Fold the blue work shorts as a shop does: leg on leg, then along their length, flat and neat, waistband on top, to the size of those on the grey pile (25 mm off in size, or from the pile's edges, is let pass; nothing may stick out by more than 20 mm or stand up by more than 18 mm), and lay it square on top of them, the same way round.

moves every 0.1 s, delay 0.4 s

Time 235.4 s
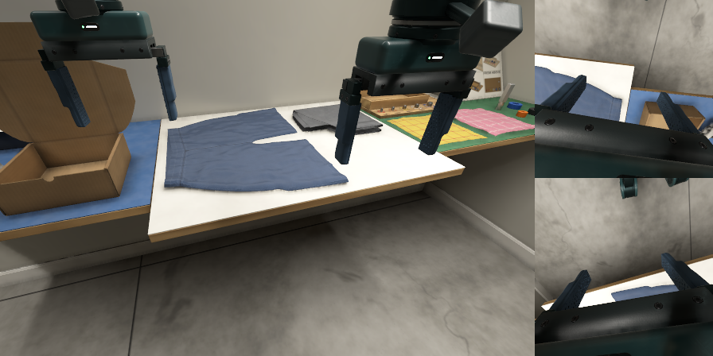C535 R538537317500600500402500480110e603497284 L450532333500600501402501480110e411491270 E489535

hold
E503510
E512535
E522568
E532596
E535607
E532598
E523570
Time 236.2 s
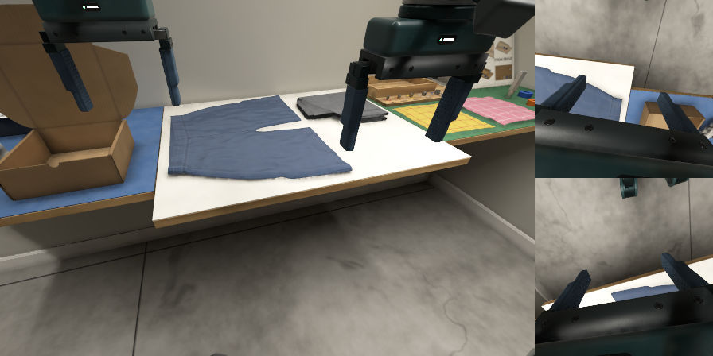C539 R540536317500600500402500483110e605495282 L453530335500600501402501482110e412490273 E490539

hold
hold
hold
hold
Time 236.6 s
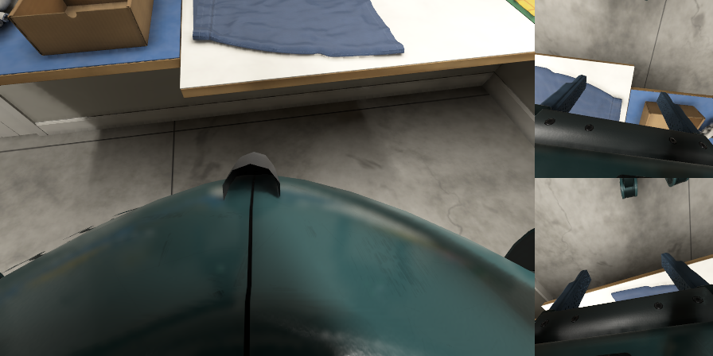C564 R552527317500600500400500497110e611487273 L468522347501600500400501496110e420481291 E498564

hold
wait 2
E500490
E500464
E500432
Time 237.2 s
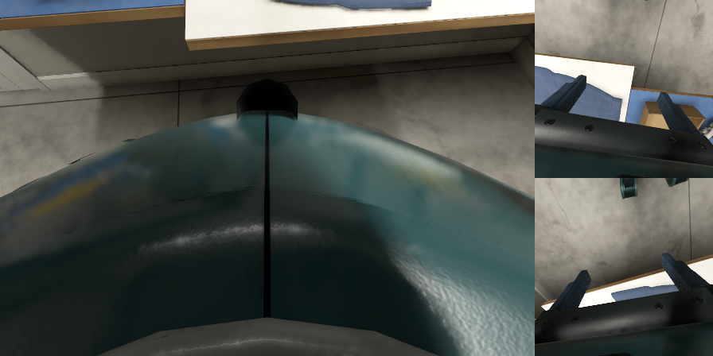C569 R555526317500600500400500500110e612485271 L472521349501600500400501499110e421480295 E500569

E500407
E500400
E500413
E500444
hold
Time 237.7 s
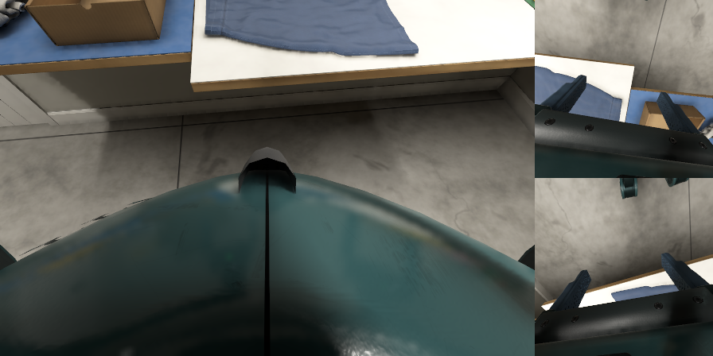C559 R555529314500600500400500500110e612488268 L471523346501600500400501499110e421483292 E500559

hold
hold
hold
hold
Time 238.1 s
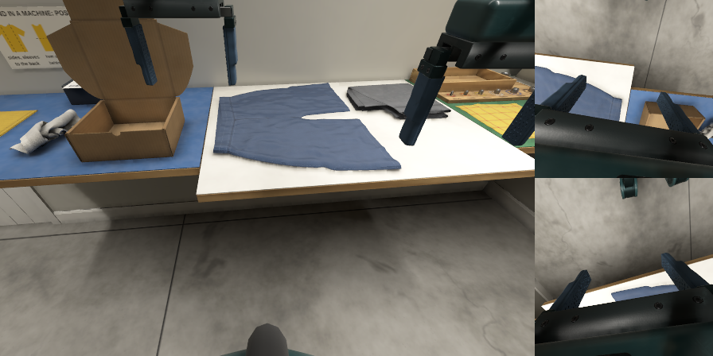C539 R554535309500600500400500500110e612495263 L471530342501600500400501499110e421490288 E500539

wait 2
B502497501
B506491503
B510484506
B514479508
B518474509
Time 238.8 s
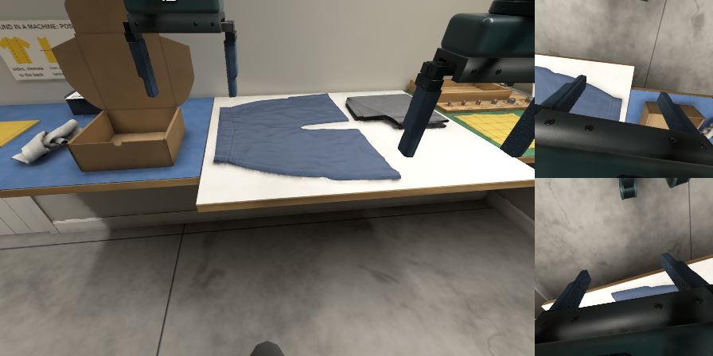C538 R554536309500600500400500500110e612495263 L471531342501600500400501499110e421490287 E500538

B521470510
B523467512
B523466513
B523466513
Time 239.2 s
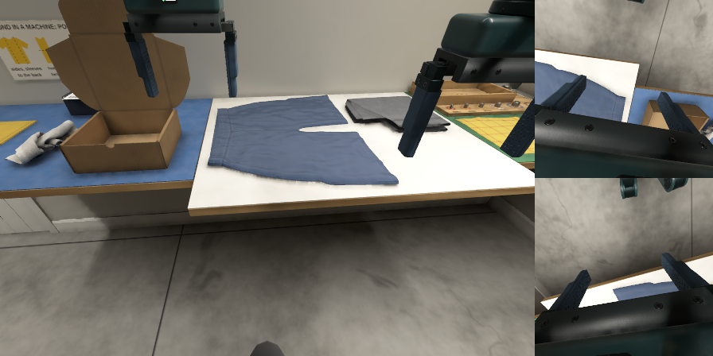C538 R554536309500600500400500500110e611495262 L471531342501600501400501499110e420490287 E500538

B523466512
B522468511
B520471510
B517476509
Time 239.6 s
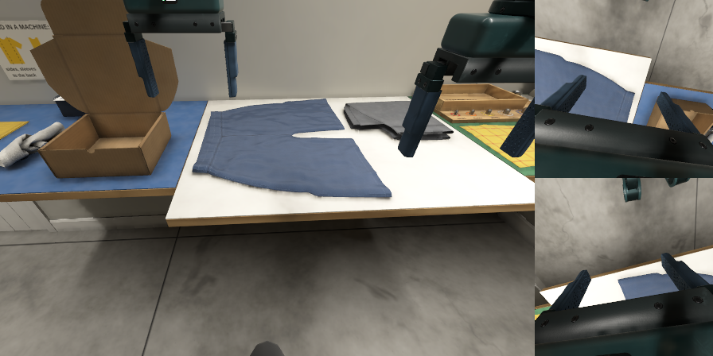C538 R554536309500600500400500500110e611495261 L471531341501600500400501499110e420490286 E500538

B513480508
B509486506
B506492503
hold
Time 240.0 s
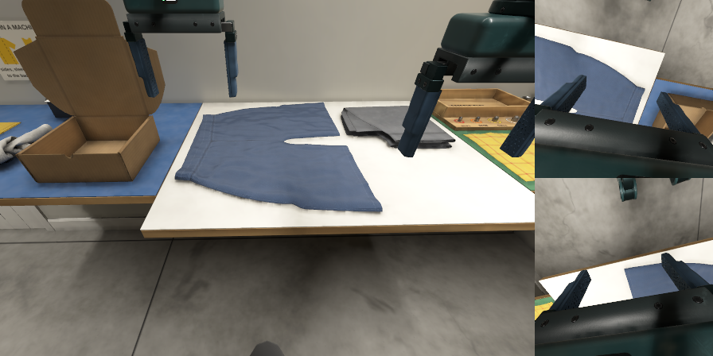C538 R554536309500600500400500500110e611495262 L471531341500600500400500499110e420490287 E500538

hold
hold
hold
hold
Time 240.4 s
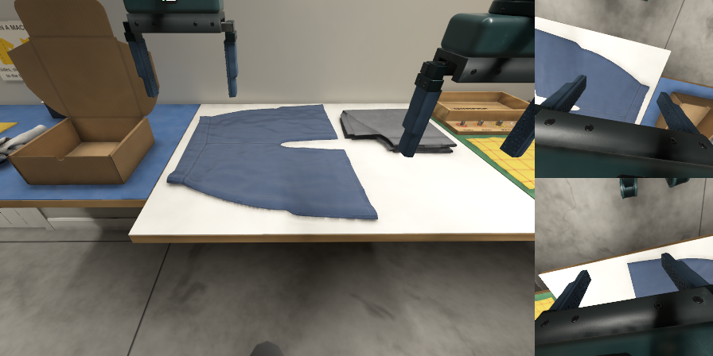C538 R554536309500600500400500500110e612495263 L471531341500600500400500499110e421490287 E500538

R500500503500502500500 L497501503500498500500
R499500506500504500495 L494501505500495500495
R499501509500507500500 L491503508500493500500
R499502511500509500492 L488504511500491500491
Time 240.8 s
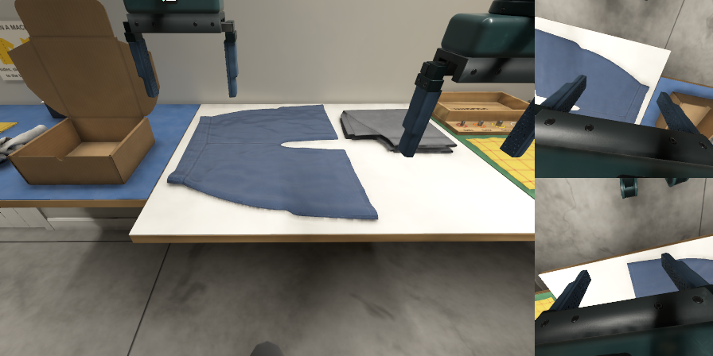C538 R554536309500600500400500500110e612495263 L471531341501600500400501499110e421490287 E500538

R499503513500511500500 L485505513500489500500
R499504516500514500495 L483507515500486500495
R498506518500516500500 L481509517500484500500
R498508518500516500495e490495508 L481511518500483500494
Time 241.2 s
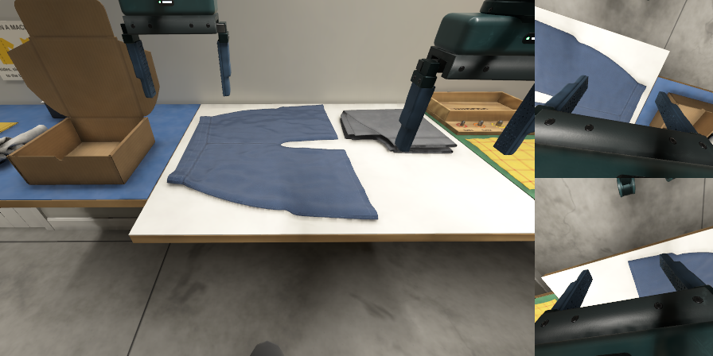C538 R554536312500600500400500507101e611495264 L469532344501600500400501491101e421491288 E500538

R498511518500517500500 L481513517500483501500
R498511517500517500494 L482514516500483501495
R499513516500517500500 L483515515500483500500
R499514515501517500495 L484517514500483500494
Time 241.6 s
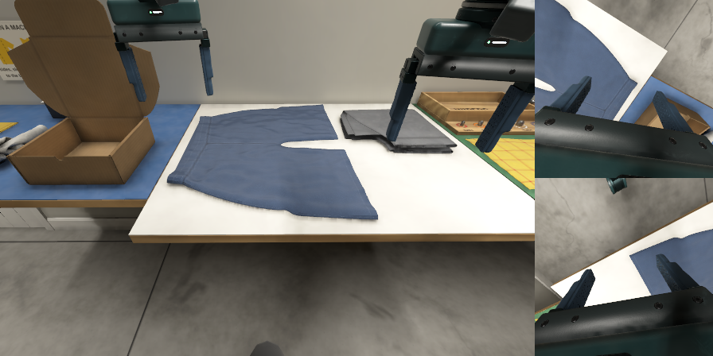C538 R553538319500600500404500529092e608494268 L461535351501600500405501470092e420493289 E500538

R499515514501517499500 L486517513501482500500e500505504
R499516513500517500494e497507512 L487518512500482500495
R499517512500517500500e498509512 L488519511500483500500
R499518512500518500495 L490521510500483500495
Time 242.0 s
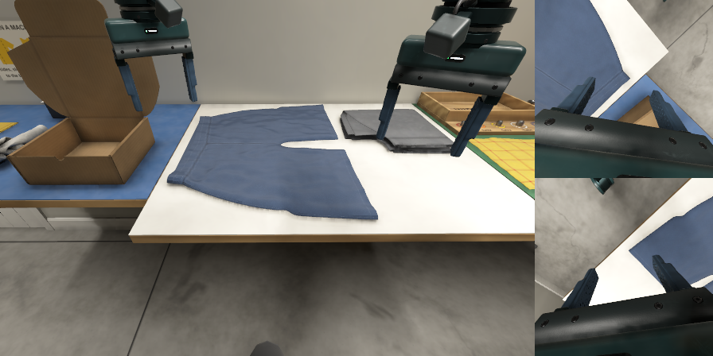C538 R553544326500600500415500552081e605493272 L453541358500600500416500446081e419497292 E500538

R499519510500517500500e498507509 L491521508500483501500e494515507
R499519509501517500495e501511510 L492520507500483501494e492516507
R499520508501517500500 L494522507500483500500
R500520507500517500495 L495522505501483500496
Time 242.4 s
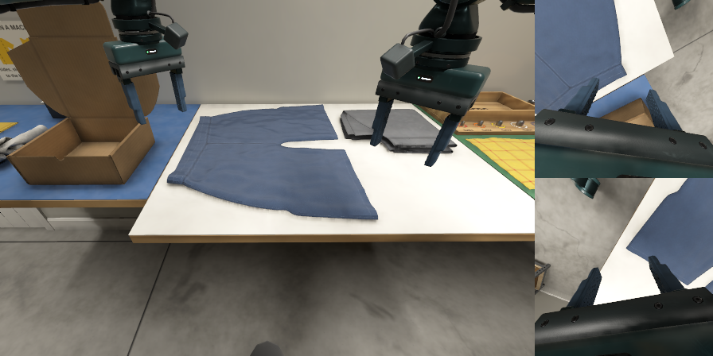C538 R552551332500600500431500573070e603495276 L448550363500600500433500426070e419499294 E500538

R500520505500517500500e500509507 L497522503501483500500
R500521505500516500497e503513508 L498523503500483500496
R500524504500515500500 L500526502500484500500e497512505
R500528504500515500497 L500529501500485500500
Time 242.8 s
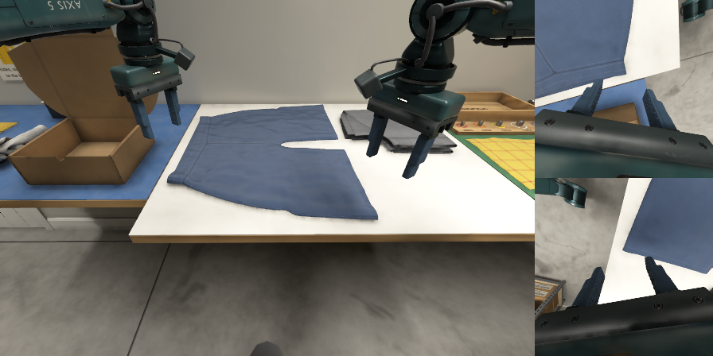C538 R552559336500600500453500588060e602499280 L445559366500600500455500411059e417506297 E500538

R499529503500514500500e502513507 L499528501500487500500
R500527502501512500500e504517508 L500527501500488500496e494515504
R500525501501510500500 L500524500500490500500e494515504
R500521501500508500500 L500521500500491500500
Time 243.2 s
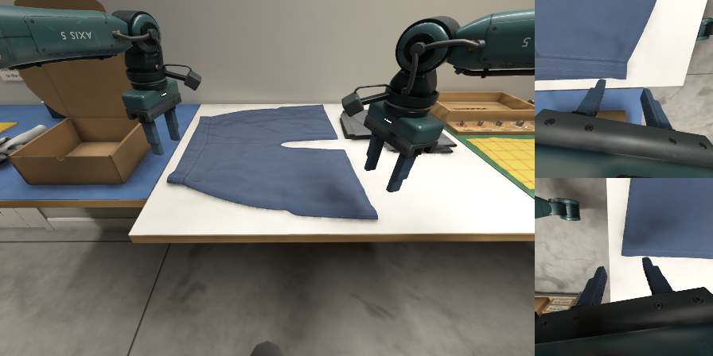C538 R552569338500600500476500597053e603503284 L444570367500600500478500402055e415509298 E500538

R500515500500507500500 L500515500500493500500
R500511500500505500497 L500511500500496500500
R500506500 L500506500
R500502500 L500502500500499500500
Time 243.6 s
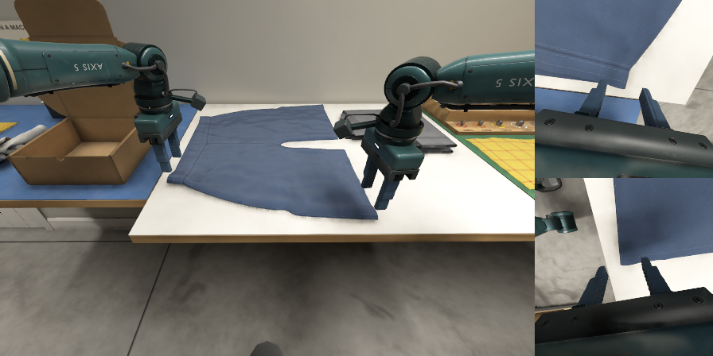C538 R552581339500600500493500600053e604509287 L444581367500600500495500400051e413516300 E500538

hold
hold
hold
hold
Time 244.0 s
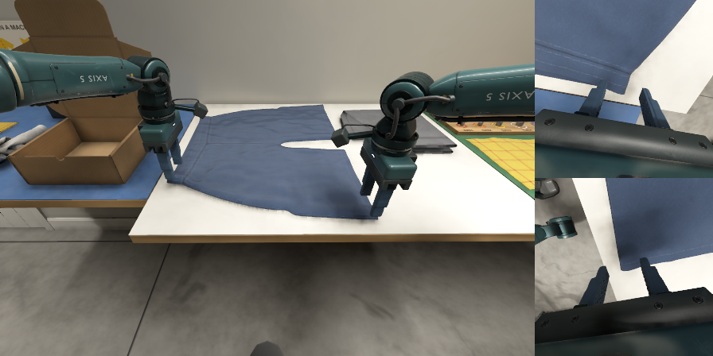C538 R552585339500600500499500600050e603511288 L444585367500600500501500400051e413518301 E500538

R500503502 L499503501
R500507503 L498507503
R500511504 L498511503501501500500
R500513503 L499512502
R500513502 L499513501
R500513501e502510503 L500513501
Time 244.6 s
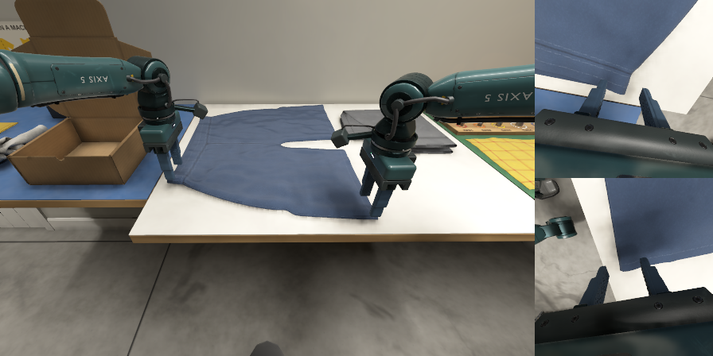C538 R552586340500600500498500600050e603511288 L443586368500600500502500400051e413518301 E500538

R500511500e504512502 L500512501
R500509499e504510501 L500509500
R500505500 L500505500
hold
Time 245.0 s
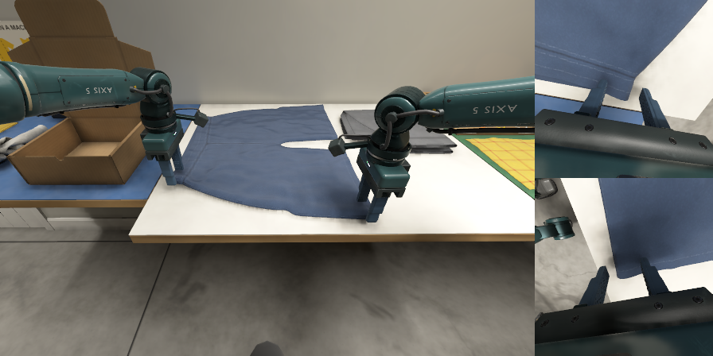C538 R552591341500600500498500600050e602514290 L443591369500600500501500400051e413521302 E500538

hold
R500503500 L500502500
R500504500 L500504500
R500504500
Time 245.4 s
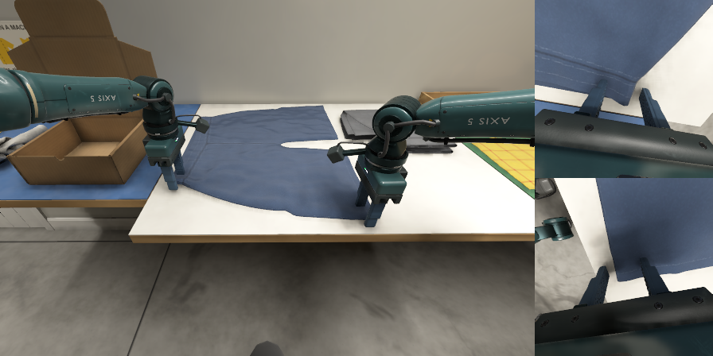C538 R552594341500600500499500600050e603518291 L443594369500600501501501400051e413523302 E500538

hold
hold
R500503500499500501495 L500502500499500500493
R500503500499500501489 L500502500499500500487
hold
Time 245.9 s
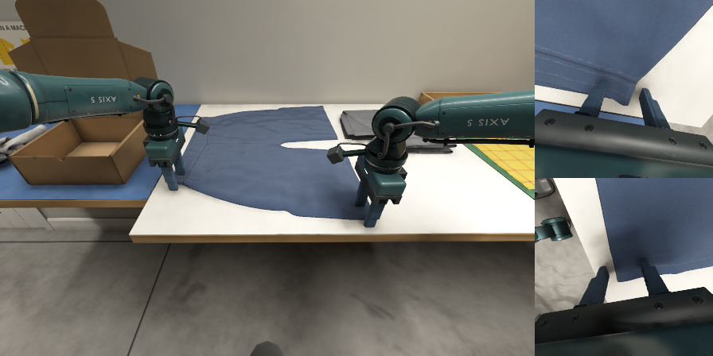C538 R552595341500600501499499600049e603518291 L443595369500600501501501400051e413523303 E500538

R500503498499500500497
hold
hold
R501503498499500500494 L500502498499500500494
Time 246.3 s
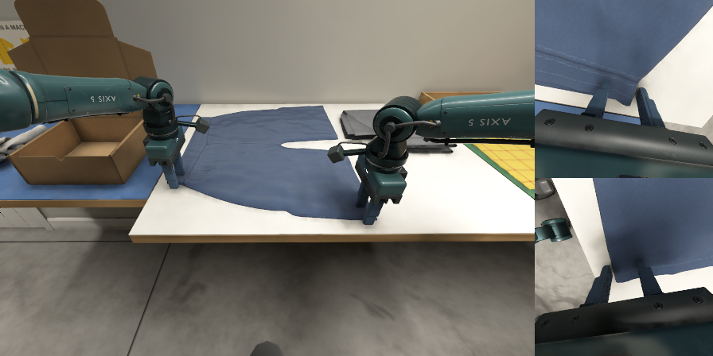C538 R552594341499600501499499600039e604518291 L443595369500600501501501400039e413523302 E500538

hold
L500502499499500501497
hold
hold
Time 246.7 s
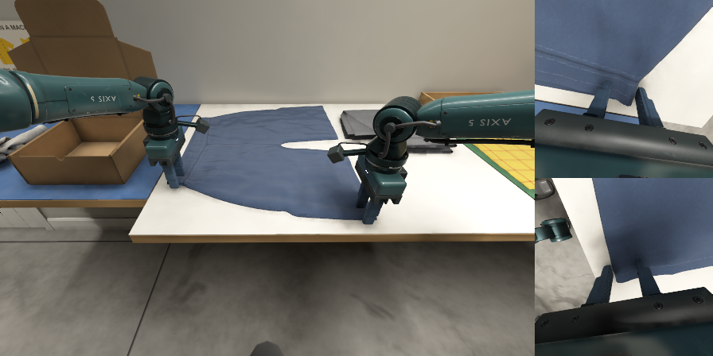C538 R552594341499600501499499600032e604518291 L443595369500600501501501400034e413523302 E500538

hold
R500503499498500500493 L500502499499500500494
hold
R501503499499501500490
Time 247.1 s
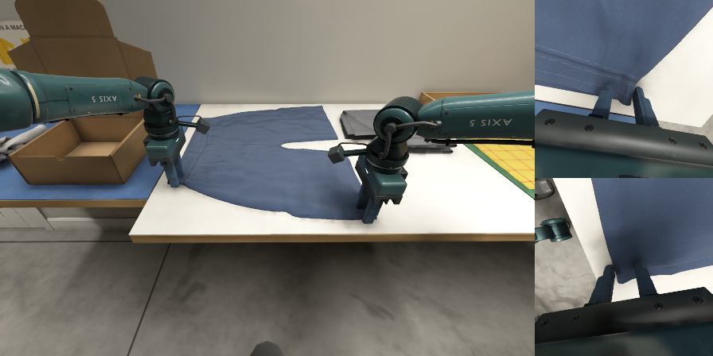C538 R552594341499600502498498600031e604518291 L443594369500600501501501400030e413523302 E500538

hold
R501503499499500499503 L500502499500500500493
hold
hold
